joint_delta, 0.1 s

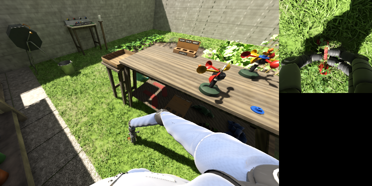R joints 50 -1 -124 47 -40 -11 -42, 609 56 2, 1 0 -100, -99 -14 -1, 13, tips 0 -19 158, 15 16 159, -15 16 159. Torso joints 459. Base. Camera 137 -6 1278, 72 -3 -70, -5 -100 0

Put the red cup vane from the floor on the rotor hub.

R499499499497501501499493t500502500i500496501m500496501 B500500500
